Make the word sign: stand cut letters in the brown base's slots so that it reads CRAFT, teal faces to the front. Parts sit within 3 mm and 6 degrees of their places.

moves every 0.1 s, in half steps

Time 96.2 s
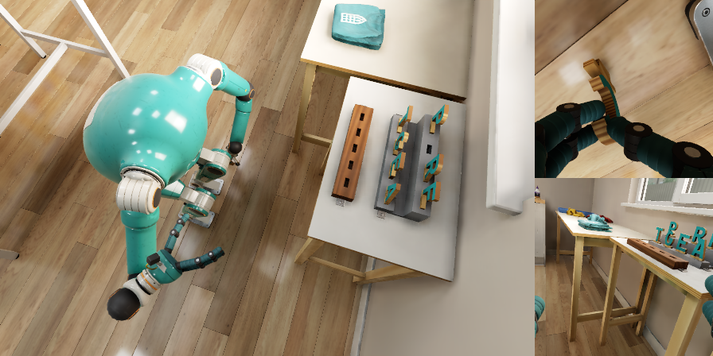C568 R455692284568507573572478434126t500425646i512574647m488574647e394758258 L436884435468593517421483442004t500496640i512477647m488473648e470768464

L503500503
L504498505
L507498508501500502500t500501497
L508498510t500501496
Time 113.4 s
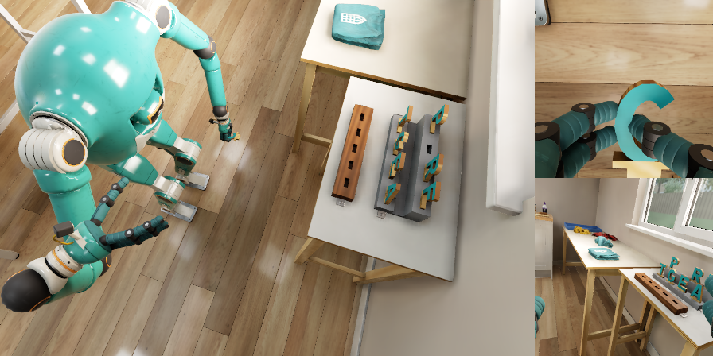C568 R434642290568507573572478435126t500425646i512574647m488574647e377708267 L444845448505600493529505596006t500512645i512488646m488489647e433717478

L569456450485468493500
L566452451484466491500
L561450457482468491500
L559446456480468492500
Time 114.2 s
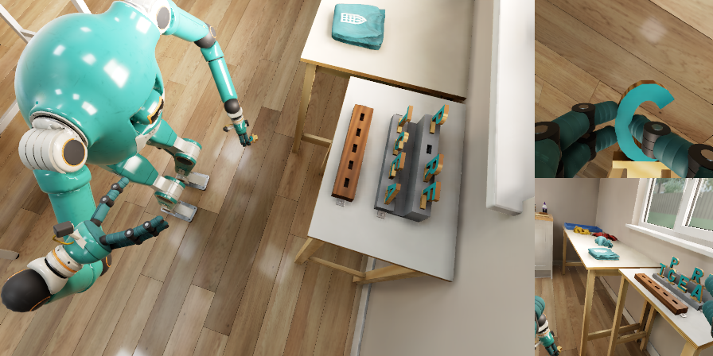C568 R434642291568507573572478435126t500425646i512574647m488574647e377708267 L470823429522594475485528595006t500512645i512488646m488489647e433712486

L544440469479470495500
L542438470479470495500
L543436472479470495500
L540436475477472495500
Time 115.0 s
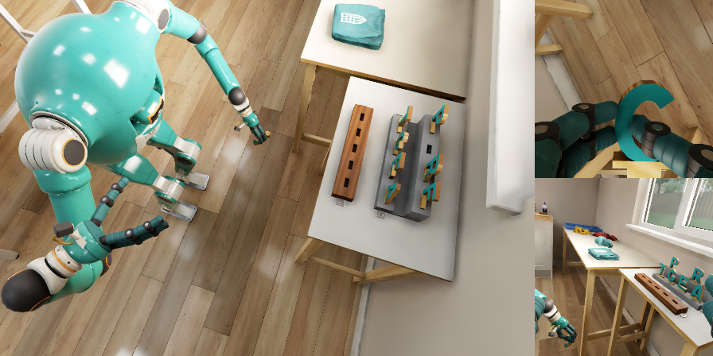C568 R434642291568507573572478435126t500425646i512574647m488574647e377708267 L490793416543581460449558563006t500512645i512488646m488489647e423711491

L534434482475474496500
L534432482475474496500
L532432482474474499500
L532434482472474499500
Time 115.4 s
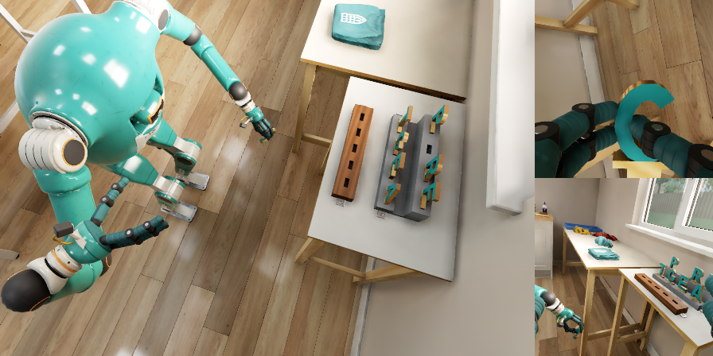C568 R434642291568507573572478435126t500425646i512574647m488574647e377708267 L498778412553572455439569539006t500512645i512488646m488489647e418713490

L533432484471474497500
L533432484473474497500
L531432485474476499500
L531432485472476499500
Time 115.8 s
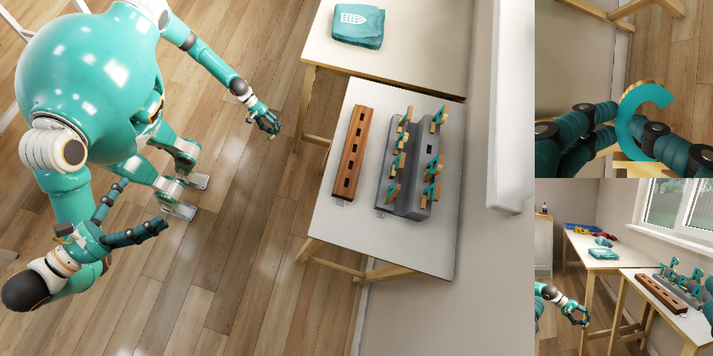C568 R434642290568507573572478435126t500425646i512574647m488574647e377708267 L505763409562562452435575512006t500512645i512488646m488489647e413717486

L531430485470476498500
L531430487470476498500
L531430487470478500500
L531430487470478500500
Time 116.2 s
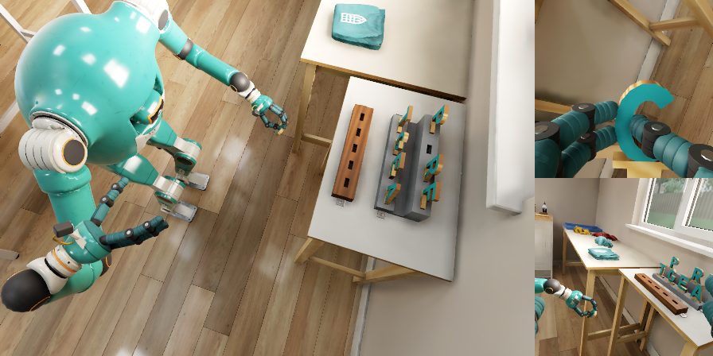C568 R434642291568507573572478435126t500425646i512574647m488574647e377708267 L512747406571551451435575483006t500512645i512488646m488489647e411722478

L531430487470478498500e501520460
L532428489470480498500e504520456
L533430491470480498500e505520449
L534430488468480499500e510520444
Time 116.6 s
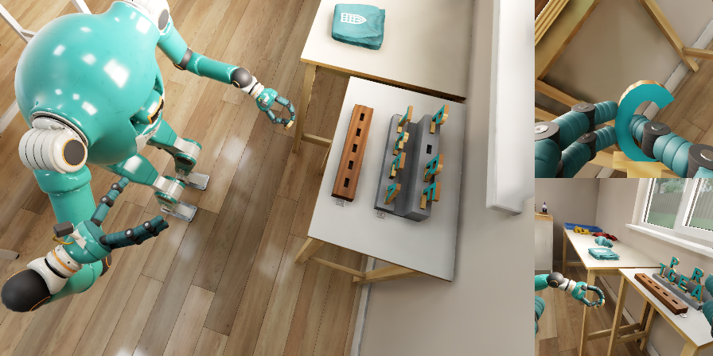C568 R434642291568507573572478435126t500425646i512574647m488574647e377708267 L519731403579539453441568457006t500512645i512488646m488489647e411726468

L536428487468480499500e514520438
L536428489468482499500e520516436
L538428489468482499500
L540430488468484499500
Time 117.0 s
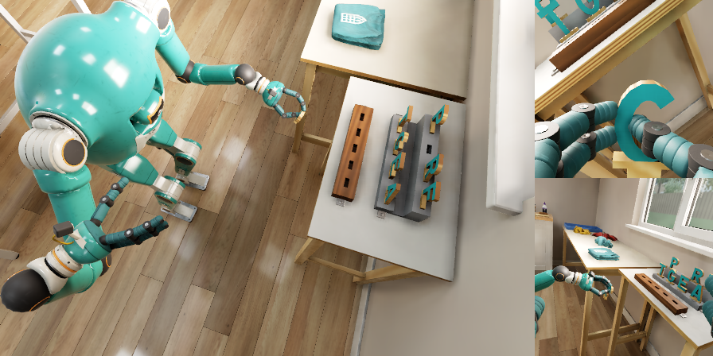C568 R434642291568507573572478435126t500425646i512574647m488574647e377708267 L528715401586527456449554434006t500512645i512488646m488489647e415730454

L543428489468484499500
L545430488468484499500
L549428489467484497500
L555430489465484497500
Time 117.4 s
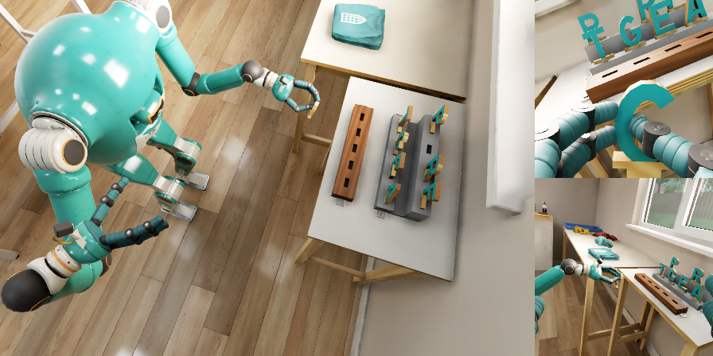C568 R434642291568507573572478435126t500425646i512574647m488574647e377708267 L538699399591516461458536417006t500512645i512488646m488489647e424730439

L561434487465484497500
L569438484465486497500
L573446485467486497500
L576458486473488497500
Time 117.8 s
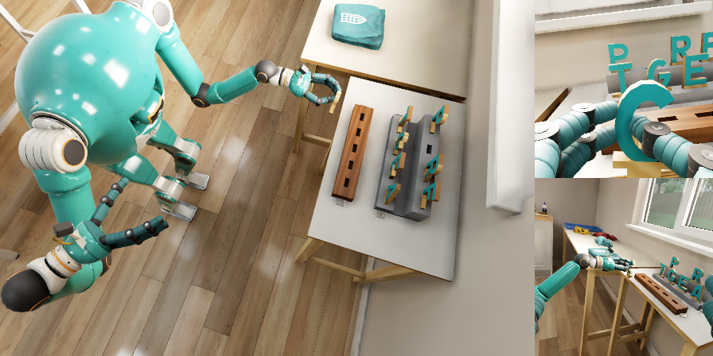C568 R434642291568507573572478435126t500425646i512574647m488574647e377708267 L553686396595505469468513406006t500512645i512488646m488489647e436725422

L574472487480492497500
L566484489489496498500
L550494493
L532498495500498500500
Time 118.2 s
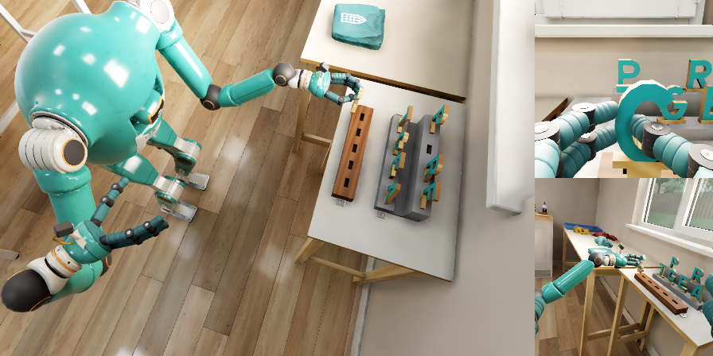C568 R434642291568507573572478435126t500425646i512574647m488574647e377708267 L567681394596500472472504404006t500512645i512488646m488489647e447719417

L518500498
hold
hold
L500502500
hold
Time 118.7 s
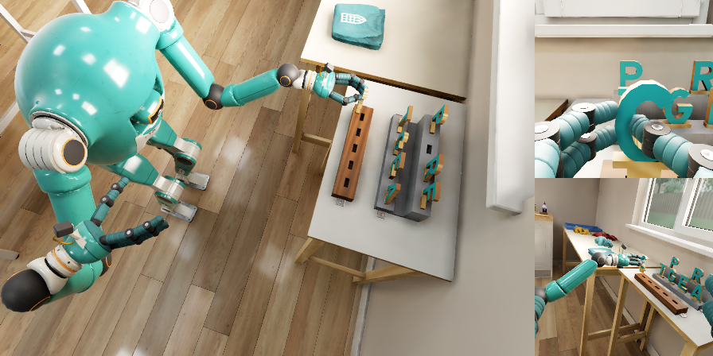C568 R434642291568507573572478435126t500425646i512574647m488574647e377708267 L569681394596500472472505404006t500512645i512488646m488489647e449718416

L502502499
L511506496
L521512495498500501500
L523518494
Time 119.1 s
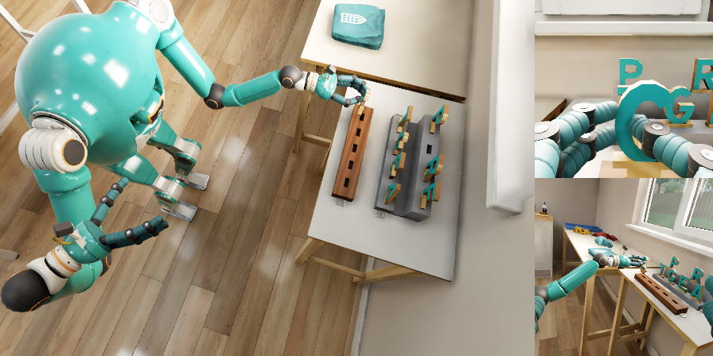C568 R434642291568507573572478435126t500425646i512574647m488574647e377708267 L572683393596501472472504404006t500512645i512488646m488489647e450718416

L521522495
L516520497
L508516499m500515493
L503510501499500503500
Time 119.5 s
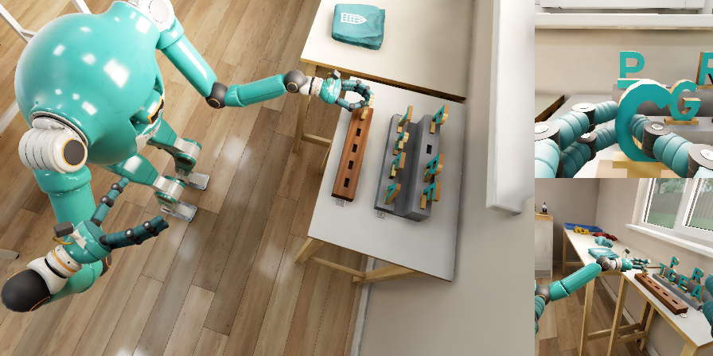C568 R434642291568507573572478435126t500425646i512574647m488574647e377708267 L575687392596500472473504404006t500512645i512488646m488489647e451717417

L500508500
hold
hold
hold
L501500502
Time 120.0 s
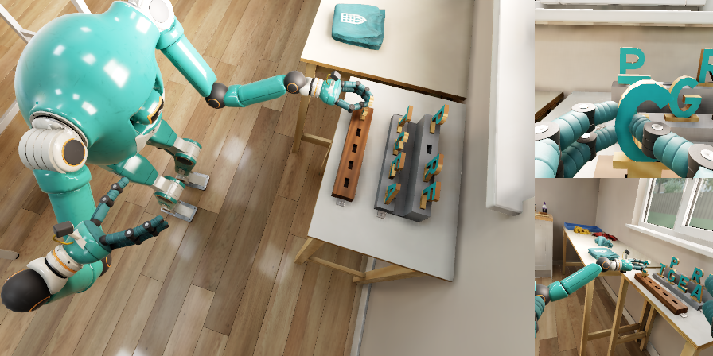C568 R434642291568507573572478435126t500425646i512574647m488574647e377708267 L575688392596501472472503404006t500512645i512488646m488489646e451717417

L503502501501500497500
L503504501
L500504500
L500506500
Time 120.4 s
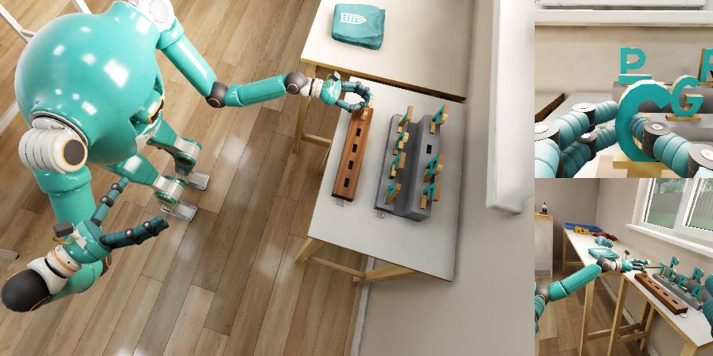C568 R434642291568507573572478435126t500425646i512574647m488574647e377708267 L576689393596500473473504404006t500512645i512488646m488489646e451717417

L499508498
L500508500
L500508500
L500510500
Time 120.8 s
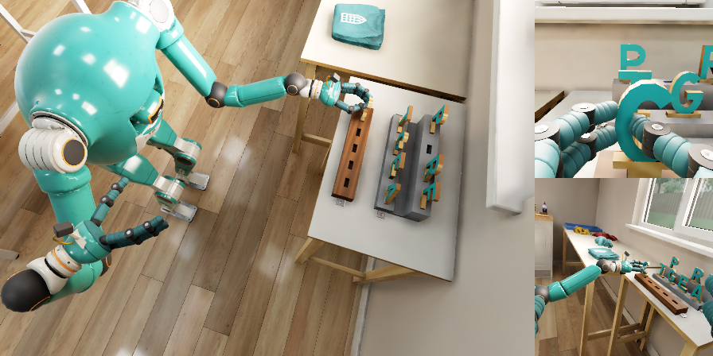C568 R434642291568507573572478435126t500425646i512574647m488574647e377708267 L576691393596501472472504404006t500512645i512488646m488489646e451718418

L500508500
L500508500
L500508500
L499508498
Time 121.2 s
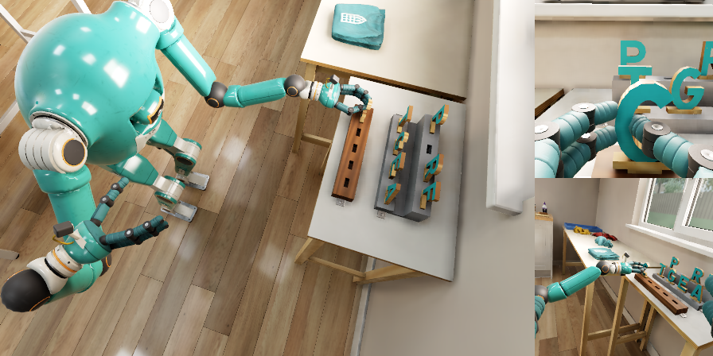C568 R434642291568507573572478435126t500425646i512574647m488574647e377708267 L576692393596500473473504404006t500512645i512488646m488489646e450718418

L499508498
L500506500
L500504500
hold
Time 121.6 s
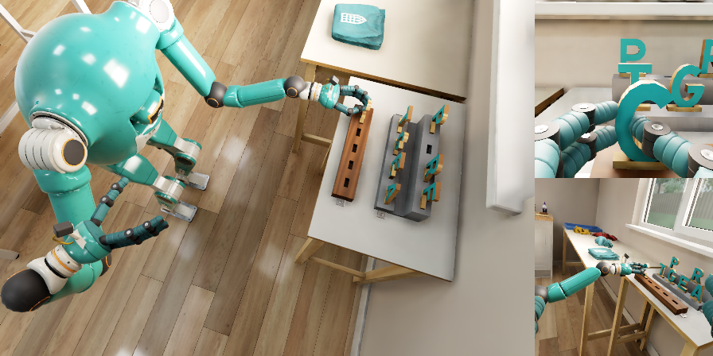C568 R434642291568507573572478435126t500425646i512574647m488574647e377708267 L576693393596500473473504404006t500512645i512488646m488489646e450718418

hold
Lt500491497i500506498m500507498
L500506500t500501500i500501500m500501500
Lt500501500i500499500m500499500
Lt500502500i500497500m500497500
